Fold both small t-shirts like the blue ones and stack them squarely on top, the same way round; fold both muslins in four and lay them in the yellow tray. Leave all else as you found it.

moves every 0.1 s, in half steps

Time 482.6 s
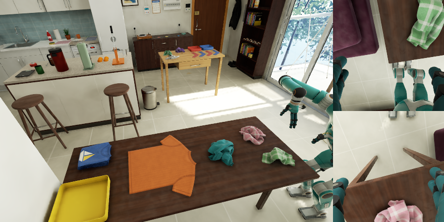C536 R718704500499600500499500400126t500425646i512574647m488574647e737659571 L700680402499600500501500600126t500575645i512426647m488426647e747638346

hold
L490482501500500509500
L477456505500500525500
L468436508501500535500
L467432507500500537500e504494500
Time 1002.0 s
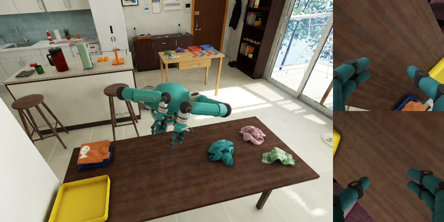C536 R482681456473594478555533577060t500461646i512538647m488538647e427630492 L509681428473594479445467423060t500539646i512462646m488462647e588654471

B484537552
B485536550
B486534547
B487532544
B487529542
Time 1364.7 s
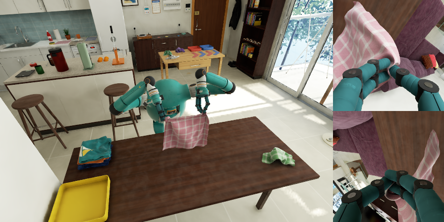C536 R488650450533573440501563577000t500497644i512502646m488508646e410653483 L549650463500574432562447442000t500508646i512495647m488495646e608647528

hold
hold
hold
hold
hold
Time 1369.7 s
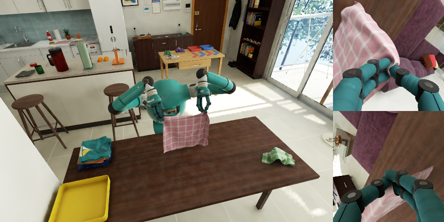C536 R487650450534572440438565544000t500497644i512502646m488507646e407653484 L551650464500574432562447442000t500508646i512495647m488495646e609647529

R498500499488476521500
R496500500489476519500 L504500500
R496500500490478518500
R496500500493486512500
hold
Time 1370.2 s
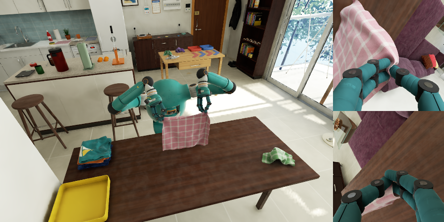C536 R486650450534572440421557524000t500497644i512502646m488507646e407653484 L551650464499574432562447442000t500508646i512495647m488495646e609647529

hold
R498500499
hold
hold
hold
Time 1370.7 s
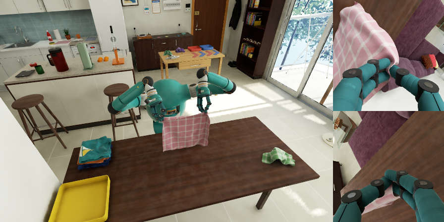C536 R486650450534572440421557523000t500497644i512502646m488507646e407653484 L551650464499574432562447442000t500508646i512495647m488495646e609647529

hold
hold
hold
hold
hold
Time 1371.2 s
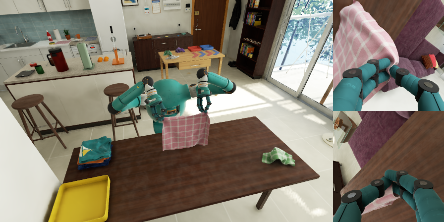C536 R486650450534572440421557523000t500497644i512502646m488507646e407653484 L551650464499574432562447442000t500508646i512495647m488495646e609647529

hold
hold
hold
hold
hold
R497500514 L499500515
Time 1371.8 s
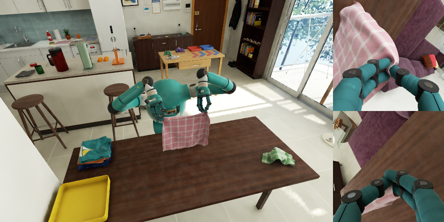C536 R486650450534572440421557523000t500497644i512502646m488507646e407653484 L551650464499574432562447442000t500508646i512495647m488495646e609647529

R496500528 L493500526
R497498521 L493500521
R500498509 L498500508
hold
hold
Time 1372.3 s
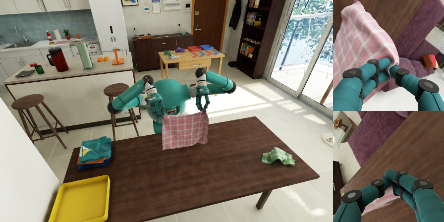C536 R486650454534572440421557524000t500497644i512502646m488507646e406652484 L550650467500574432562447442000t500508646i512495647m488495646e610647530

hold
hold
B494500500
B483500500
B470500499
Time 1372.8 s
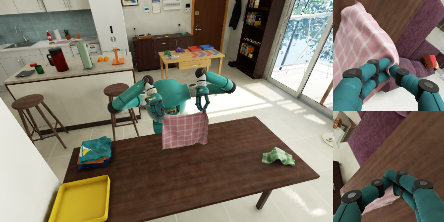C536 R486651455534573440421556524000t500497644i512502646m488507646e406652487 L550651469500574433563448442000t500508646i512495647m488495646e609647533

B458500499
B448500499
B441500499
B437500499
B436500499
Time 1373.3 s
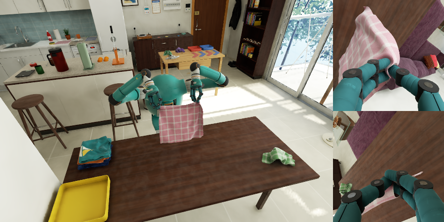C536 R479650484533572440421557524000t500497644i512502646m488507646e399652515 L543650497499574432562447442000t500508646i512495647m488495646e603647560

B439500499
B443500499
B451500500
B461500500
B473500500
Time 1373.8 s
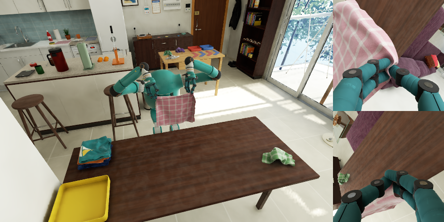C536 R473650513533572439421557524000t500497644i512502646m488507646e393652544 L537650526499573432562447442000t500508646i512495647m488495646e597647588

B485500499
hold
hold
R500502496
hold
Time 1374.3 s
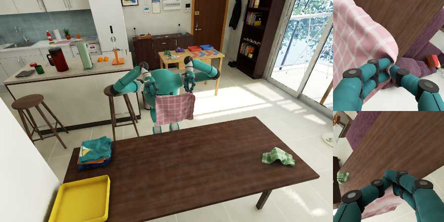C536 R472650515533572439421557524000t500497644i512502646m488507646e392652547 L536650528499574432562447442000t500508646i512495647m488495646e596647591

hold
hold
hold
hold
hold
